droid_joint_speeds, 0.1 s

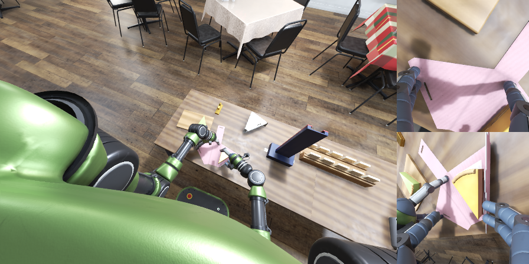R joints -12 -23 106 75 -44 95, 400 -20 826, 32 47 -82, -46 -69 -57, 67, tips 0 -45 145, 12 39 146, -12 39 146. L joints -9 -4 91 34 -64 120, 463 107 756, 0 0 -100, 50 -87 0, 126, tips 0 75 145, 12 -75 147, -12 -74 146. Torso joints 668. Base. Camera 90 24 1655, 43 18 -88, 38 -93 0

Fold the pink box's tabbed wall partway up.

[-0.11, 0.08, -0.07, -0.03, 0.10, 0.05, 0.45, 0.000, 0.000, 0.000, 0.000, 0.011, -0.007, 0.000, 0.017, -0.005, 0.00, 0.00, 0.00, 0.00, 0.00, 0.00, 0.00, 0.000, 0.000, 0.000, 0.000, 0.000, 0.000, 0.000, 0.000, 0.000, 0.000, 0.000, 0.000, 0.00]
